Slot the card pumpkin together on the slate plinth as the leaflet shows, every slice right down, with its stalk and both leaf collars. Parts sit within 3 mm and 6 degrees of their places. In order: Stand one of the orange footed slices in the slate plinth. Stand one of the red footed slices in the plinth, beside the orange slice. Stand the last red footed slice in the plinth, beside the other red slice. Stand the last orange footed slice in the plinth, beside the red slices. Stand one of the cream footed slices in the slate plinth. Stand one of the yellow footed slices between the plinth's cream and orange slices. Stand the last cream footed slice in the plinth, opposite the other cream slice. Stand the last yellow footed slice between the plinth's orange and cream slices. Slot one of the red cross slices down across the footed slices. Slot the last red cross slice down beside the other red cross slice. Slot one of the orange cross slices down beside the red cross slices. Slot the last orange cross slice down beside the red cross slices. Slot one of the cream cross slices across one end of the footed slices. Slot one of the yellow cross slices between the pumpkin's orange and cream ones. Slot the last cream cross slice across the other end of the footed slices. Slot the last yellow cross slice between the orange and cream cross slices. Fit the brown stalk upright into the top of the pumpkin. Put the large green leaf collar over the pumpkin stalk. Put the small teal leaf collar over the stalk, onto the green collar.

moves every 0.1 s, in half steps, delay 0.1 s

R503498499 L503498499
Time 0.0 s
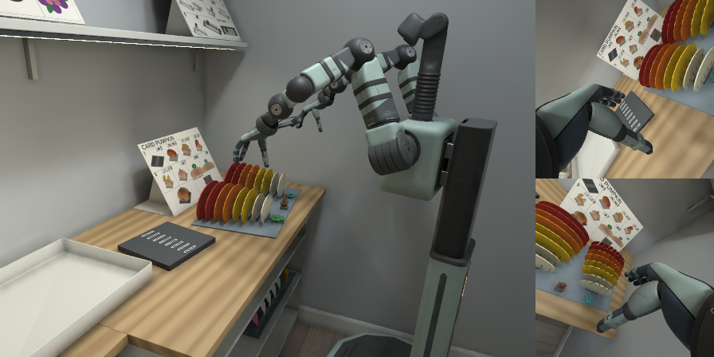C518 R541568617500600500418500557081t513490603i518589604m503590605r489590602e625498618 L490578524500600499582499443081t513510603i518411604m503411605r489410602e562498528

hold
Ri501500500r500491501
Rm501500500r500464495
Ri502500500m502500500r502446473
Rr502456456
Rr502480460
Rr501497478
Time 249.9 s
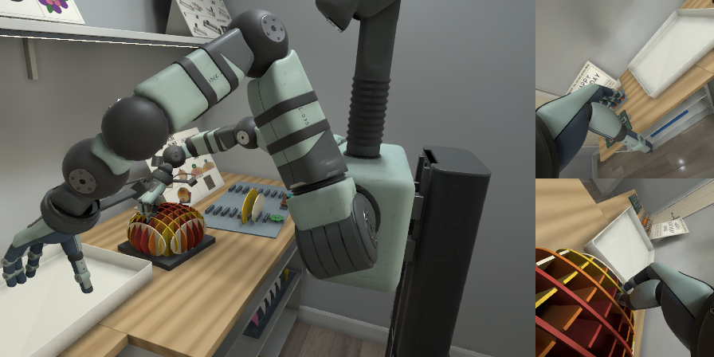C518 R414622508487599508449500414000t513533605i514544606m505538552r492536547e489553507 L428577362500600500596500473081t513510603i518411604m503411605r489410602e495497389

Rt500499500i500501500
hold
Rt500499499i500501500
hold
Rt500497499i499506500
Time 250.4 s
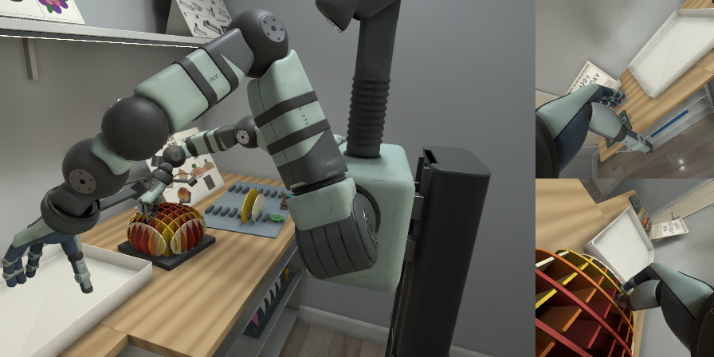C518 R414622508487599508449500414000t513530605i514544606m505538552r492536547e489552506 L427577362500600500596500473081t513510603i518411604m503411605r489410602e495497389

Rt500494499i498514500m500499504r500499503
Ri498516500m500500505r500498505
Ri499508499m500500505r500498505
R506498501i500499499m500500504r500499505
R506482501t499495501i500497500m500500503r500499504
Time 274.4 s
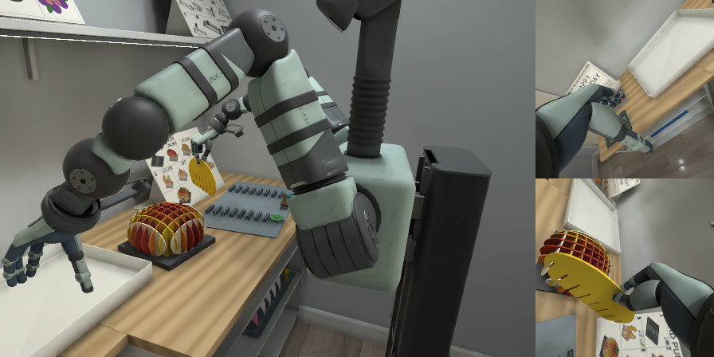C518 R443588549487599509414493449000t513533604i514544606m506538552r492537547e516518519 L428577362500600500596500473081t513510603i518411604m503411605r489410602e494497389

R449510437495454506500
R468520457496470504500
R487526480496486503500
R498516490
R503504495
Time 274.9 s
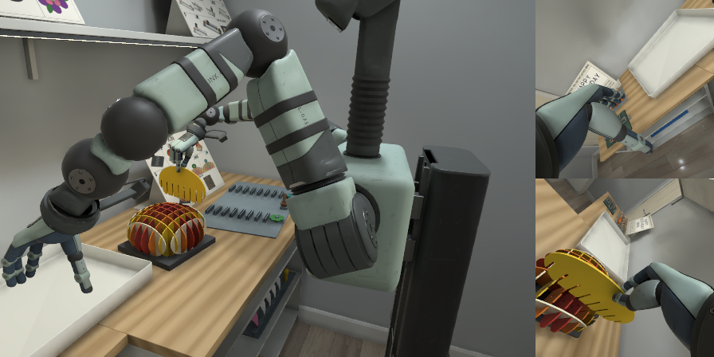C518 R431592537482598498437488423000t513533604i514544606m506538552r492537547e508537525 L427577362500600500596499473081t513510603i518411604m503411605r489410602e494497389

hold
hold
R502500496
hold
hold
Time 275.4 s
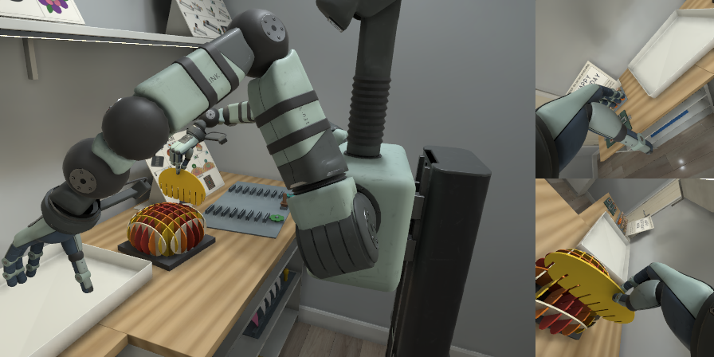C518 R431593537482598498437487423000t513533604i514544606m506538552r492537547e508537525 L428577362500600500596500473081t513510603i518411604m503411605r489410602e494497389

hold
hold
R504498496
hold
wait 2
R500504496502494501500
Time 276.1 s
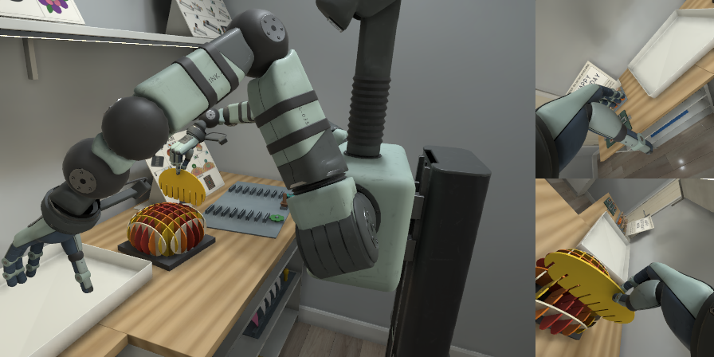C518 R431593536482598498437487423000t513533604i514544606m506538552r492537547e508537525 L428577362500600500596500473081t513510603i518411604m503411605r489410602e494497389

R499510497502490501500
R500514500500492500500
R502514501
R504516497
R503518495
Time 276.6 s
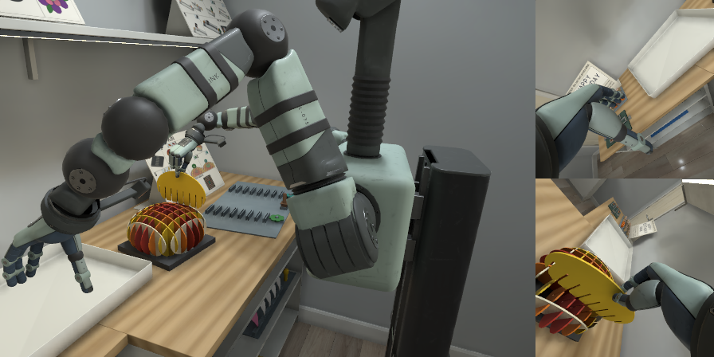C518 R430596537482598498441487420000t513533604i514544606m506538552r492537547e508543527 L427577362500600499596499473081t513510603i518411604m503411605r489410602e494497389

R503524495
R502528496
R502528496
R504524497
R504518496
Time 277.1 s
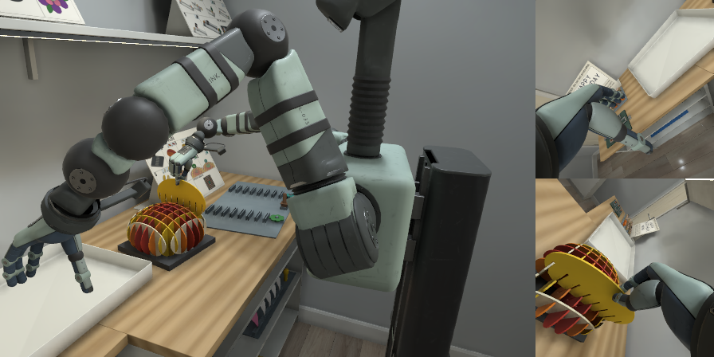C518 R430602537482598498441487420000t513533604i514544606m506538552r492537547e507545527 L428577362500600500596500473081t513510603i518411604m503411605r489410602e494497389

R504510496
R503504495
hold
hold
hold
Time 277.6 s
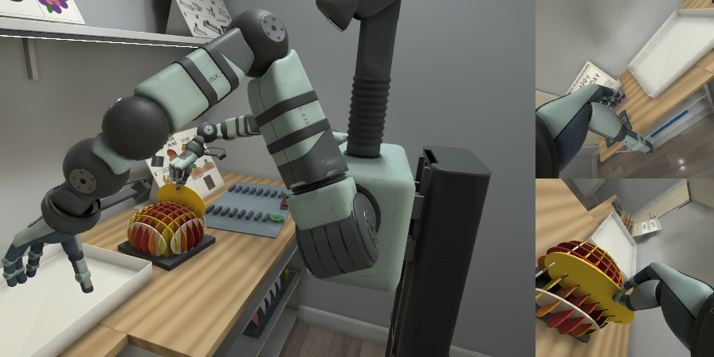C518 R430606537482598498441487420000t513533604i514544606m506538552r492537547e506547527 L428577362500600500596500473081t513510603i518411604m503411605r489410602e494497389

R504498497
hold
R504500497
R504504497
R504508497
R504510497
R504510496
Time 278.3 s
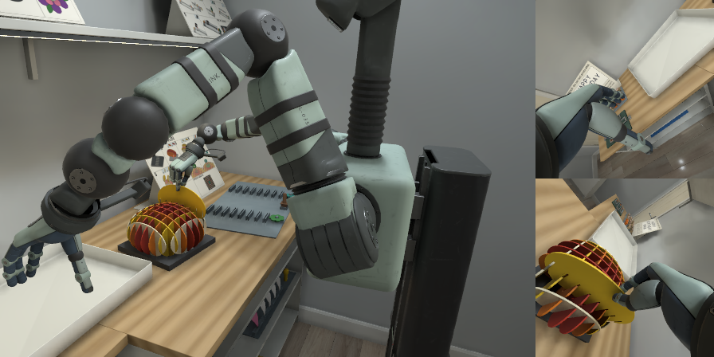C518 R430608537482598498441487420000t513533604i514544606m506538552r492537547e506548527 L428577362500600500596500473081t513510603i518411604m503411605r489410602e494497389

R504510496
R503508495
R502508496
R502508496
R504510497
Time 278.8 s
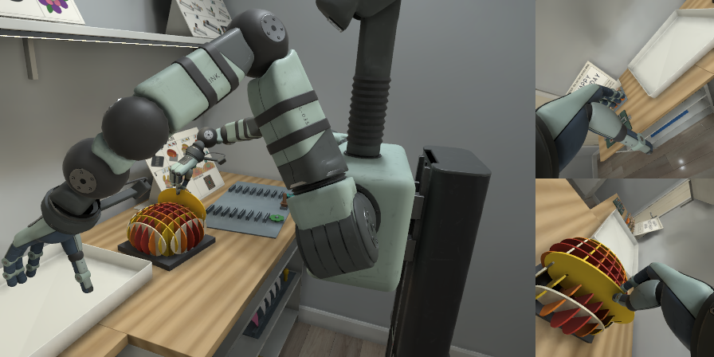C518 R430611537482598498441487420000t513533604i514544606m506538552r492537547e505549527 L428577362500600500596500473081t513510603i518411604m503411605r489410602e494497389

R504510497
R504508497
R502508496
R503508495
R504510496
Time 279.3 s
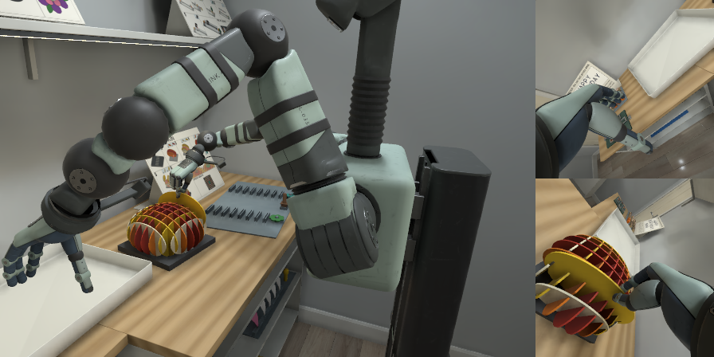C518 R430613537482598498441487420000t513533604i514544606m506538552r492537547e505551527 L428577362500600500596500473081t513510603i518411604m503411605r489410602e494497389

R504510497
R504510497
R504508497
R504508497
R502508496
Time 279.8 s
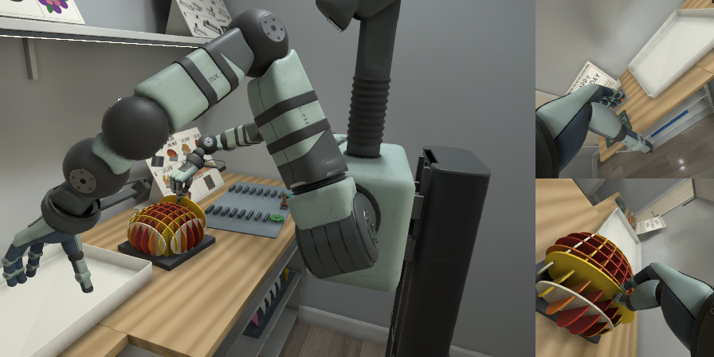C518 R431616537482598498441487420000t513533604i514544606m506538552r492537547e505552527 L428577362500600500596500473081t513510603i518411604m503411605r489410602e494497389

R502510496
R504510496
R504508496
R502508496t503510497
R502508496
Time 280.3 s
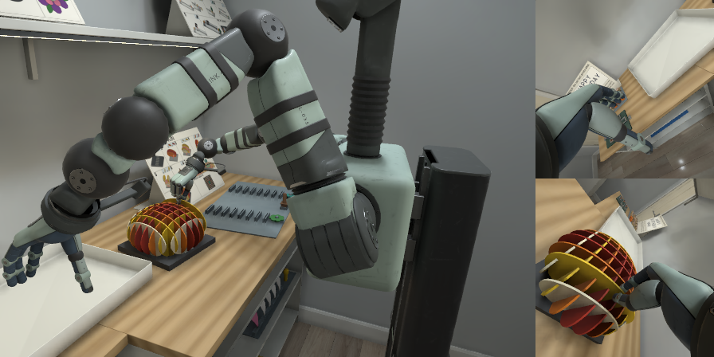C518 R430620537482598498442487420000t513533604i514544606m506538552r492537547e505555527 L428577362500600500596500473081t513510603i518411604m503411605r489410602e494497389

R504510497
R504508497
R504508497
R504508497
hold
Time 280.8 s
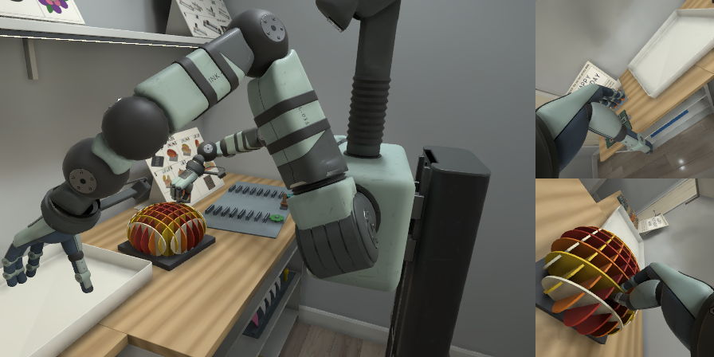C518 R431622537482598498442487420000t514534605i514544606m506538552r492537547e504557527 L428577362500600500596500473081t513510603i518411604m503411605r489410602e494497389

hold
hold
hold
hold
R502498496t502506498i501494498
Rt500501500i500499500
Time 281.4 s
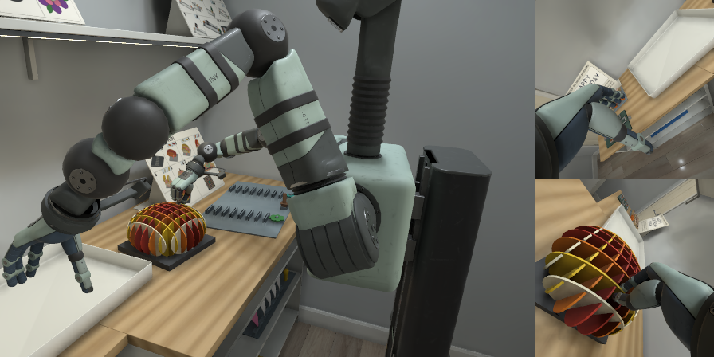C518 R431622537482598498441487420000t514533605i515545606m506538552r492537547e505557527 L428577362500600500596500473081t513510603i518411604m503411605r489410602e494497389

Rt500499500i500501500
hold
Rt500499500
Rt500499500i500501500
Rt500496500i499504500
R504496496t500493499i499508499m500499504r500499503
R504490496i499506499m500498506r500499504
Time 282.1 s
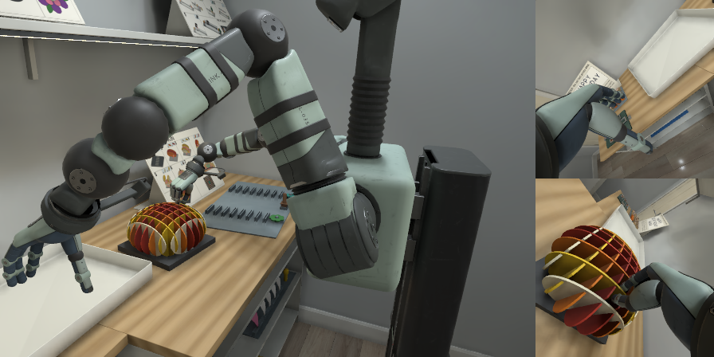C518 R431623537482598498441487420002t514529605i514549606m506538553r492536548e504557527 L428577362500600500596499473081t513510603i518411604m503411605r489410602e494497389

R502474496t499498500i499503500m500499504r500499504
R502458496m500498504r500499504
R504442497m500499503r500499504
R504438496i499500500
R504450496m500500502r500499502
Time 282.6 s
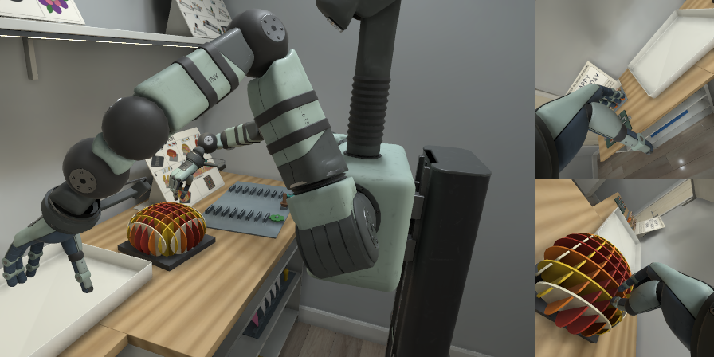C518 R431612537482598498441487420004t513527605i513552606m506535560r492534554e505550527 L428577362500600500596500473081t513510603i518411604m503411605r489410602e494497389

R503466495
R502482496m500501501
hold
Rm500501501
hold
Ri500501500
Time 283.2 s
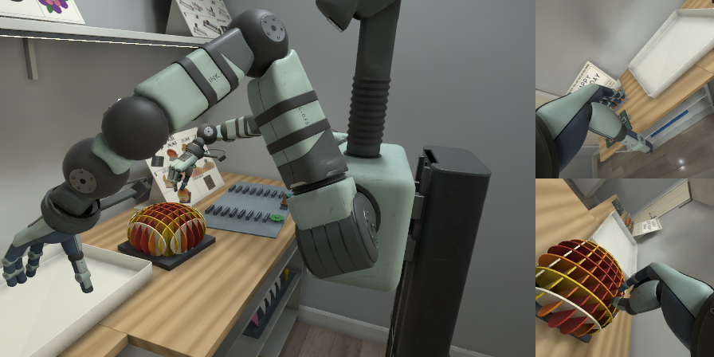C518 R430607537482598498441487420005t513527605i513552606m506536562r492534555e506547527 L428577362500600500596499473081t513510603i518411604m503411605r489410602e494497389

Rt500494501i500508501m499501507
Rt499481502i500520502m498507524
Rt500470500i504526501m497532540
Rt500469498i505526498m499549535
Ri505519497m500539520
Ri504511497m503524503
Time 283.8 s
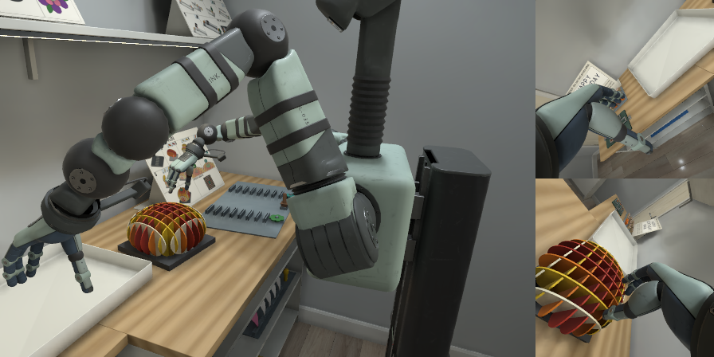C518 R430607537482598498441487420057t512500606i516578607m502562602r492534555e506547527 L428577362500600500596499473081t513510603i518411604m503411605r489410602e494497389

Rt500496499m502512500
Rm501508499
hold
hold
R515498514501512498500t500502501i501498500m500497500
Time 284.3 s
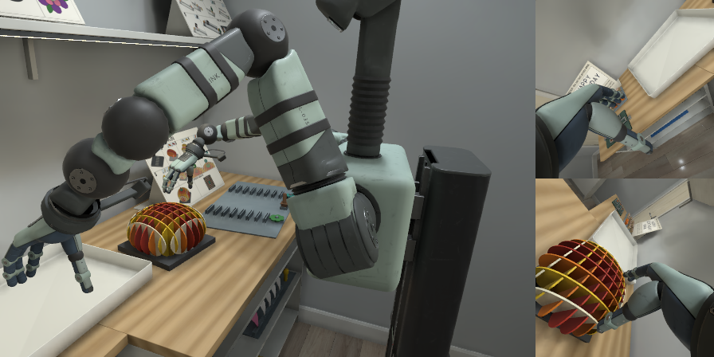C518 R430607537482598498441487420081t512490603i519586605m505590605r492534555e506547527 L428577362500600500596500473081t513510603i518411604m503411605r489410602e494497389

R530500535501526498500t500506501i501495500m500494500
R548498555499540497500t500509501i500492500m500491500
R563500571500552496500t500511501i500494499m500490500
R574500577498558495500t500509500m500489500
R579500575498560495500t500506499i500495499m500489500
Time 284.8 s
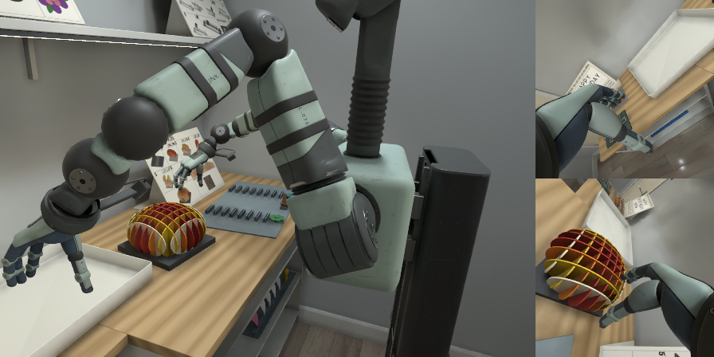C518 R441608550485599503418489443065t512500606i520576606m505579605r492534555e512532526 L428577362500600500596500473081t513510603i518411604m503411605r489410602e494497389

R583500570498562495500t500505499i500493500m500488500
R585500567498562495500t500507500i500490500m500488500
R588502561498560495500t500510500i500489500m500489500
R589504560498560495500t500510500i500489500m500495500
R591506559497562496500t500510500i500495500m500496500
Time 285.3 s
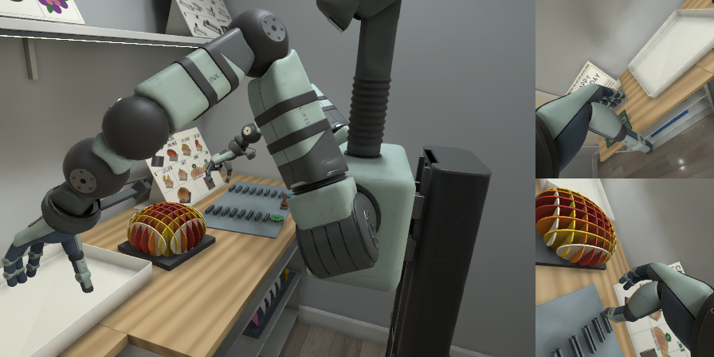C518 R464609569492599507400492496039t512511605i520564606m505562605r492534555e522520525 L428577362500600500596499473081t513510603i518411604m503411605r489410602e494497389

R592508557497562496500t500499500m500499500
R592512557495560497500t501507499i500495499m500494499
R590516556495560497500t500501500i500498500m500499500
R591520554495560497500i500498500
R591518554496560498500t500509498i500496499m500497499r500500499
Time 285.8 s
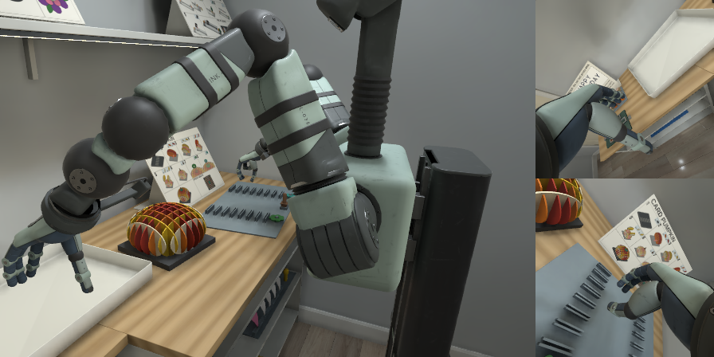C518 R488612585498600506414496550027t513518605i520558605m505558605r492534555e529517526 L428577362500600500596500473081t513510603i518411604m503411605r489410602e494497389

R593518555496560500500t500502500i500501500m500501500r500500501
R593518555496560500500r500500501
R590520556496558500500r500500501
R587522554496556500500
R574536544497548501500
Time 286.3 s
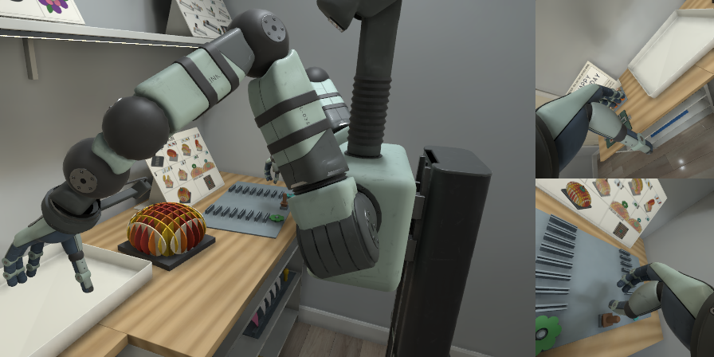C518 R510617599500600502448499585025t513520605i520558605m505559605r492534556e533519529 L428577362500600500596500473081t513510603i518411604m503411605r489410602e494497389

R556550532499538502500
R531552518500522500500
R513542506
R503522499
R502506496
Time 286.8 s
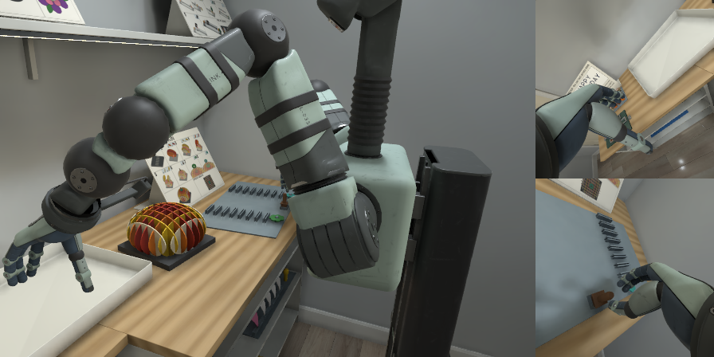C518 R522630607500600500474500596026t513520605i520559605m505559605r492534556e535529536 L428577362500600499596499473081t513510603i518411604m503411605r489410602e494497389

hold
hold
hold
hold
R500498500
hold
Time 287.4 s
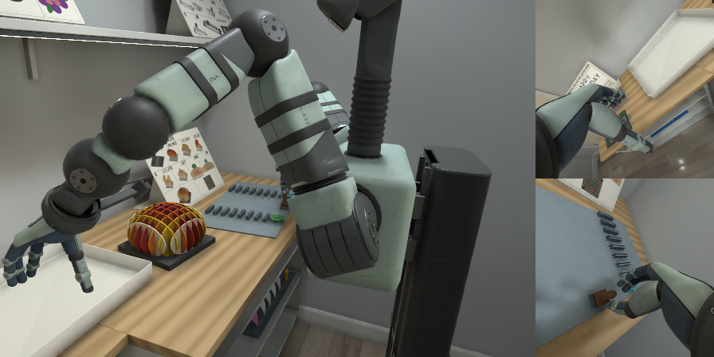C518 R522630606500600500473500596026t513520605i520559605m505559605r492534556e535529536 L428577362500600500596500473081t513510603i518411604m503411605r489410602e494497389

hold
hold
R499512497
R499528497t500502500i500498500m500499500
R502534496499502502500t500504500
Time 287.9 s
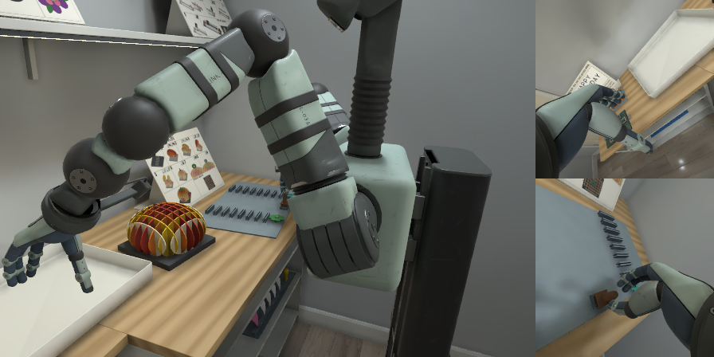C518 R522633607500600500473500596026t513520605i520558605m505559605r492534556e535532537 L428577362500600500596500473081t513510603i518411604m503411605r489410602e494497389

R502530496t501509498i500496499m500497499r500500498
R501516498t500501500i500499500m501500500r500500499
R501504498t500498500m500499500
Rr500500501
Rt499500500i500498500
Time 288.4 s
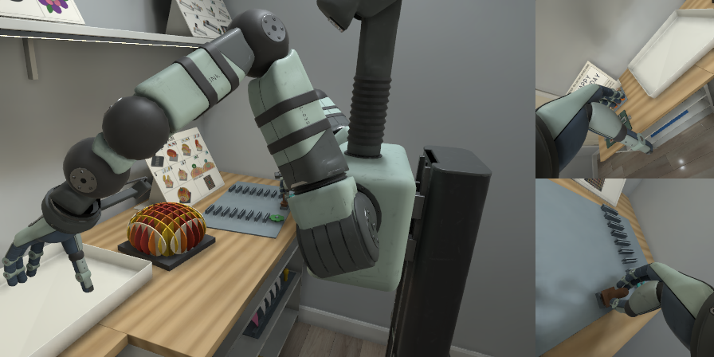C518 R522637607499600500474500597021t513523604i520556605m505557605r492534555e535535539 L428577362500600500596500473081t513510603i518411604m503411605r489410602e494497389

Rt500504500i500495500m500496500
Ri500495500
Rt500504500i500495500m500496500
Rt500504500i500494500m500496500
Rt500504500i500494500m500496500
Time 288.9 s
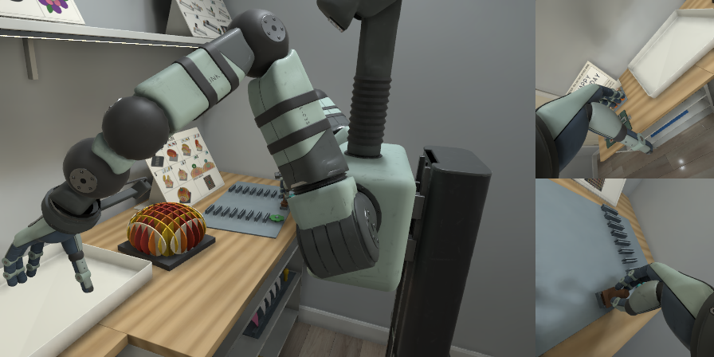C518 R522638607499600499474500597013t513527604i520551606m505553605r492534555e535535539 L428577362500600499596499473081t513510603i518411604m503411605r489410602e494497389

Rt500500499i500499500m501500500
Rt500504498i499498498m500499499r500500499
Rt501509497i499497498m500497498r500500497
hold
hold
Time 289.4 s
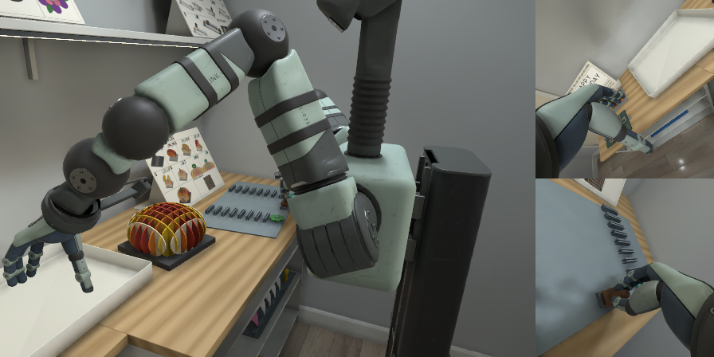C518 R522637607499600499474500597009t513528604i520548605m505552605r492534554e535535539 L428577362500600499596499473081t513510603i518411604m503411605r489410602e494497389

Rt501507498r500500498
Rr500500498
Rr500500498
hold
Rr500500498
R502494496
R502490496
R501482498r500501498
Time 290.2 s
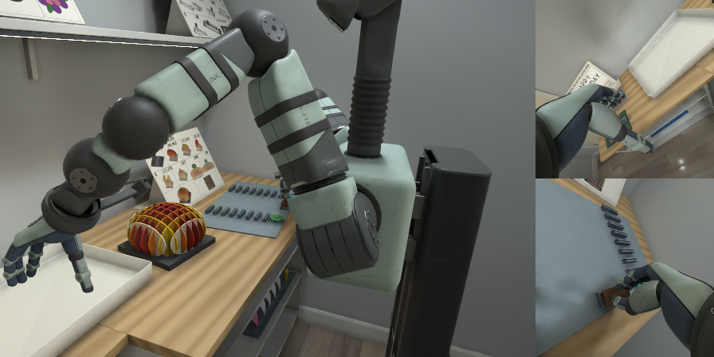C518 R522637607499600499474500597009t513529604i520549605m505552605r492534549e535534538 L428577362500600499596499473081t513510603i518411604m503411605r489410602e494497389

R501474498
R499462497
R502454496
R502454496m500496498r500501499
R503462499
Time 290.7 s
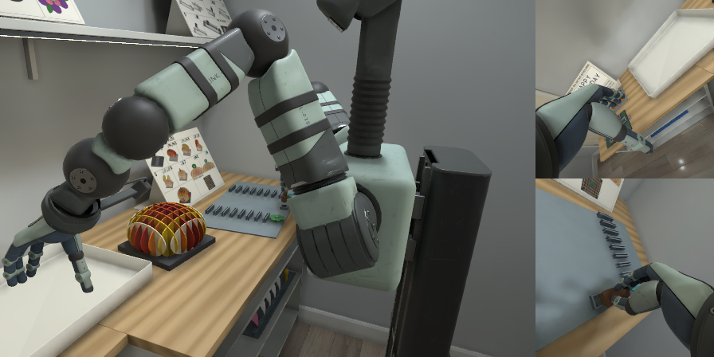C518 R522628606499600500474500597009t513529604i520549605m505552605r492535547e535528535 L428577362500600500596500473081t513510603i518411604m503411605r489410602e494497389

R501476498
hold
hold
hold
R484492483500494500500
R466484465501486498500
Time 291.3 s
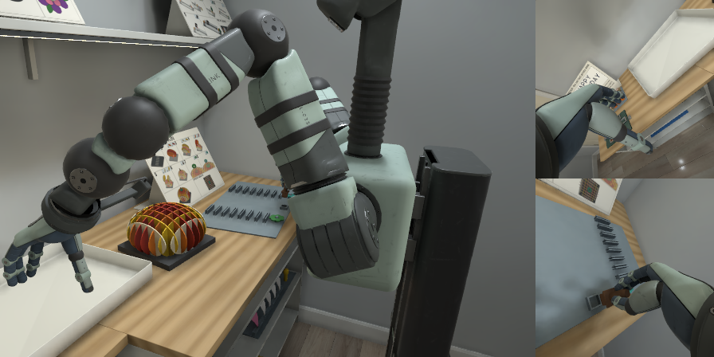C518 R521625606499600499474500597009t513529604i520549605m506552604r492536547e534525534 L428577362500600499596499473081t513510603i518411604m503411605r489410602e494497389

R445474448501478498500
R431470437500472500500
R423468430500468500500
R424470429498468499500
R424470429498470499500
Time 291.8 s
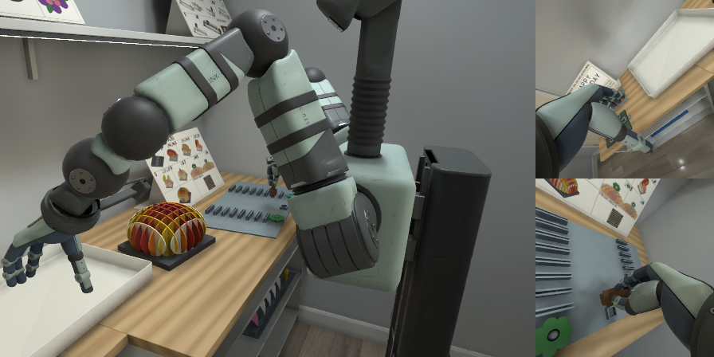C518 R504619592500600500452500588009t513529604i520549605m506552604r492536547e528517525 L428577362500600499596499473081t513510603i518411604m503411605r489410602e494497389

R424468429498470499500
R424468429500468500500
R424468429501468498500
R424468429501468498500
R422468428498468499500
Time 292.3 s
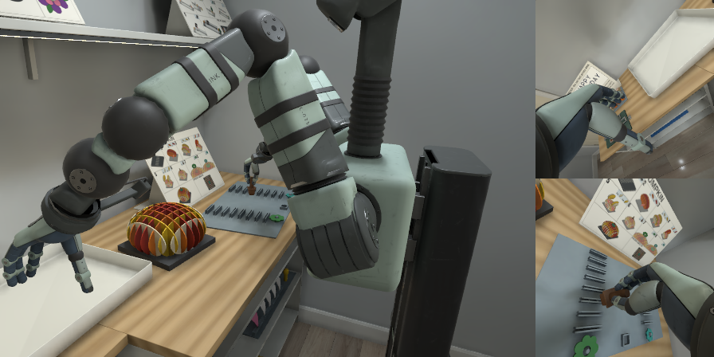C518 R484611573502600500429502571009t513529604i520549605m506552604r492536547e521510513 L428577362500600499596500473081t513510603i518411604m503411605r489410602e494497389

R424468429500470500500
R424468429500470500500
R422470428500468500500
R422474428500468500500
R424478429500468500500
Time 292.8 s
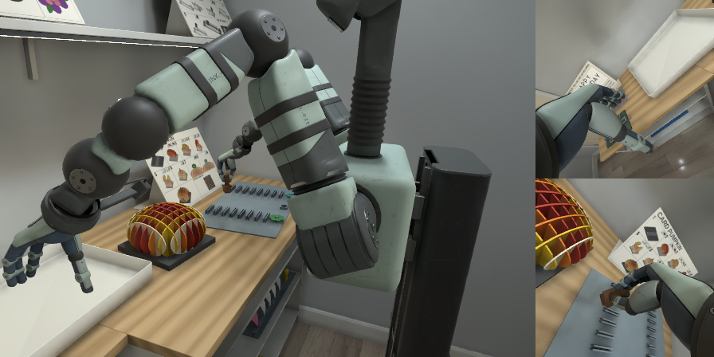C518 R465604556503600500414502550009t513529604i520549605m506552604r492536547e517507505 L428577362500600500596500473081t513510603i518411604m503411605r489410602e494497389

R422480428500468500500
R419484429501468498500
R422490428501468498500
R422492428500468500500
R422492428500468500500
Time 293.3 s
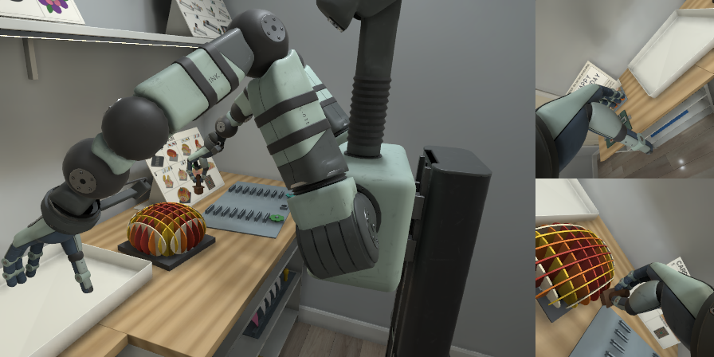C518 R442599536504600502402503520009t513529604i520549605m506552604r492536547e508509496 L427577362500600500596500473081t513510603i518411604m503411605r489410602e494497389

R425494431500470500500
R433500438500472500500
R456516458500482500500
R481528479500492500500
R496520494
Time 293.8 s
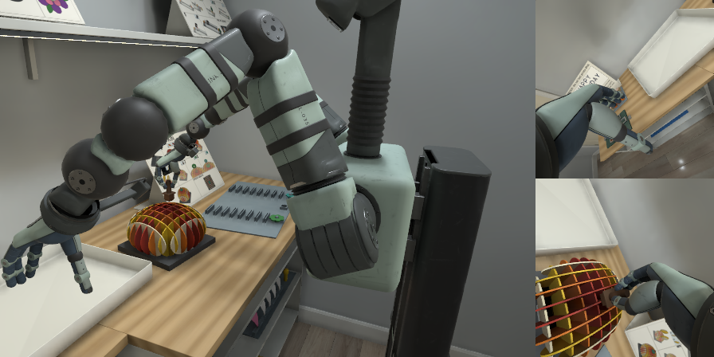C518 R425601521504600503400504498009t513529604i520549605m506552604r492536547e500515494 L427577362500600500596499473081t513510603i518411604m503411605r489410602e494497389

R503506499501500503500
hold
R503498499
hold
hold
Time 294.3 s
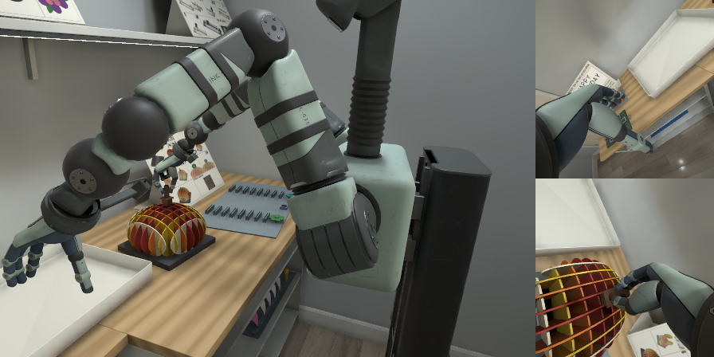C518 R425603521503600503400503497009t513529604i520549605m506552604r492536547e500516494 L428577362500600500596500473081t513510603i518411604m503411605r489410602e494497389

R502500501
R504500502
hold
hold
hold
R500504500498498499500
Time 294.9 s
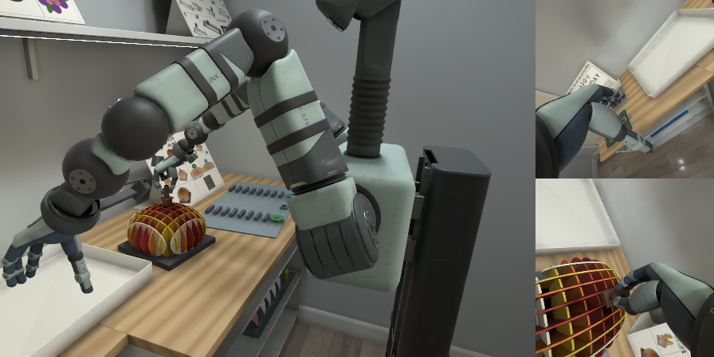C518 R425603521503600503400503497009t513529604i520549605m506552604r492536547e500516494 L428577362500600500596500473081t513510603i518411604m503411605r489410602e494497389

R498512504
R498520504
R500524500
R504524497
R504520500t499505499
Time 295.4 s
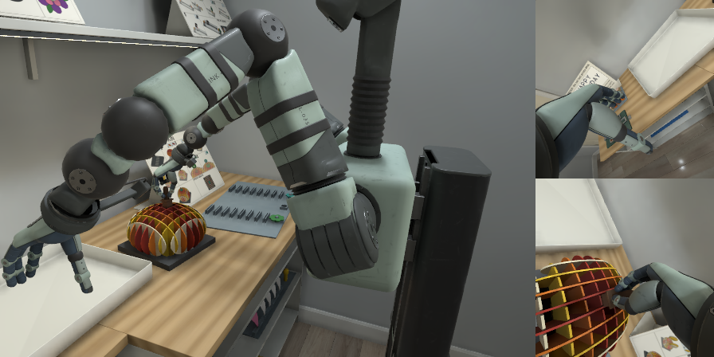C518 R424608521504600502400504496002t514533603i519546604m505550603r492536547e498519496 L427577362500600500596500473081t513510603i518411604m503411605r489410602e494497389

R503508499t500502500i500499500m500499501
R503502499t500501500i500499500m500500501
Rt499496502i501500501m500501502r500498509
Rt499499502i501498501m500497501
Ri500497501
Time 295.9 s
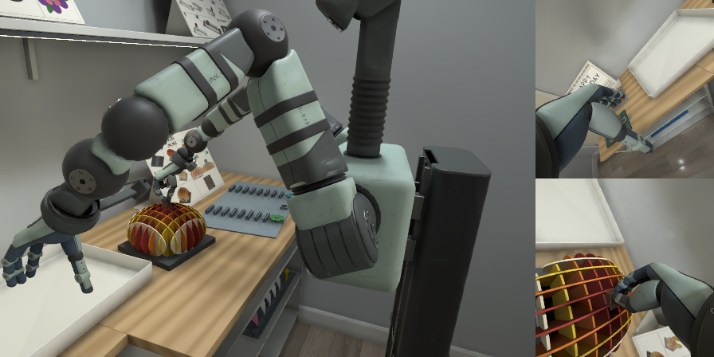C518 R424610521504600502400504496002t513533603i520545605m505549605r492534551e498520496 L428577362500600500596500473081t513510603i518411604m503411605r489410602e494497389

R503498499501500503500t500503501i500496500m500495500
R504500497504500506500t500503500i500498500m500499500
R505500498504500509500t500504499i499498499m500499499r500500499
R507502499505500512500t500503498r500500498
R506500501504500511500t500505498i499496499m500496499r500500497
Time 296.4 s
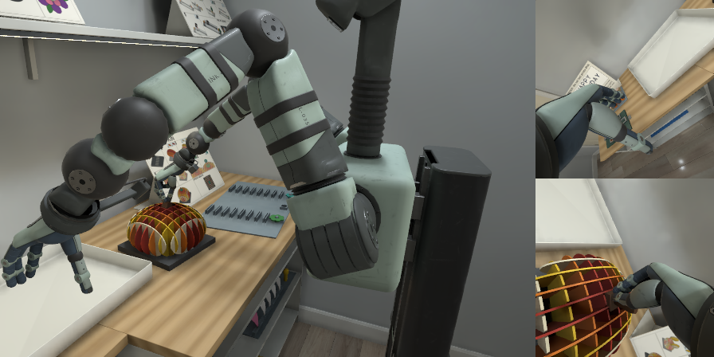C518 R425610521498600505400498496000t513534605i520543605m506546605r492534555e498519495 L428577362500600500596500473081t513510603i518411604m503411605r489410602e494497389

hold
Rt500506499r500500498
Rt500507498i499496498m499496498r500500498
Ri499496498m499496498r500500498
Rt500508497i499496498m499495498r500500498
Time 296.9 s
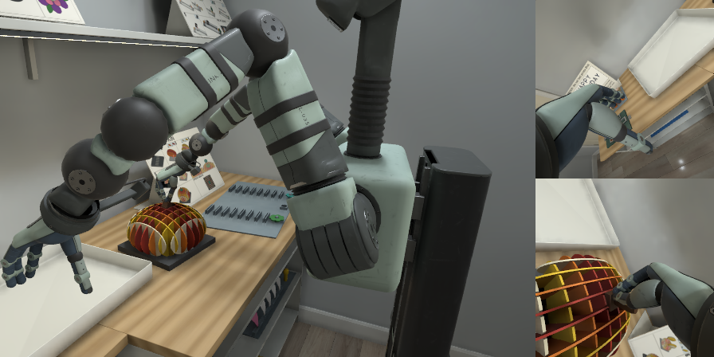C518 R425610521495600506400495496000t513535604i520541605m505546605r492534551e499518495 L428577362500600500596500473081t513510603i518411604m503411605r489410602e494497389

R502500501t501509497i498496499r500500498
Rr500501498
Ri498495498
Rr500501498
hold
Rr500501499
Rt501507498i499496499m500496498
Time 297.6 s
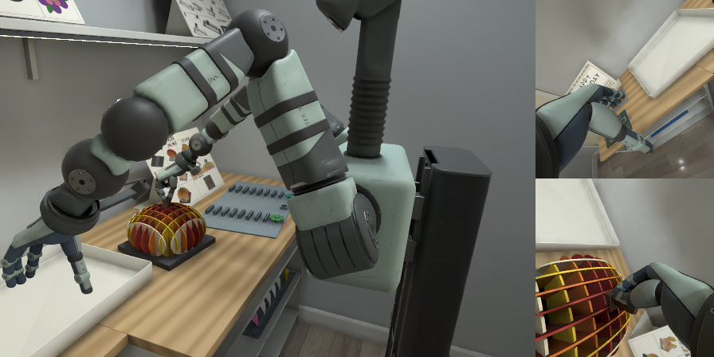C518 R425610521495600506400496496000t513536604i520542605m505545606r492535547e498518495 L428577362500600500596500473081t513510603i518411604m503411605r489410602e494497389

R504498502t500500499i500502500m500501499r500500502
Rt500490500i500510501m500508500r500498505
R502498501t500484500i501514500m500512500r500498507
Rt499484501i500513500m500512500
Rt500491500i500509499m500507500r500500504
R501498498502500501500m500502500
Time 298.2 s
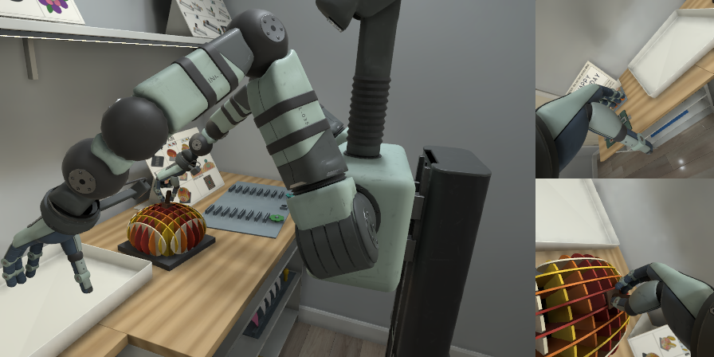C518 R425610521495600506400496497019t513524604i521554606m505556605r492533554e499518495 L427577362500600500596499473081t513510603i518411604m503411605r489410602e494497389

hold
R503498499
R503492499
R503474499
R504454500t500497500i500503500m500503500
